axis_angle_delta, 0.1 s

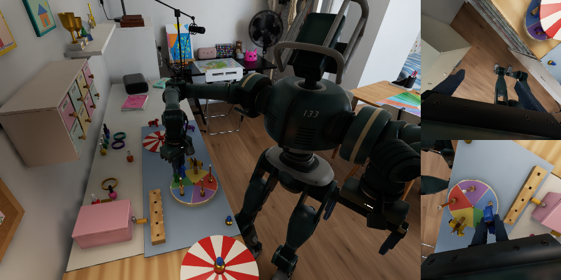R 437 -234 172, 0 0 -100, 99 12 0, 16. L 344 303 268, 0 0 -100, 0 -100 0, 110. Base. Camera 795 296 744, -57 -58 -58, -71 70 -1

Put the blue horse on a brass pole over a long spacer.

right position: -0.1 0.0 -1.2; rotation: -0.24 0.34 -0.91 0.2; gripper: 0.0
left position: 0.0 0.0 0.0
base: 0.0 0.0 0.0
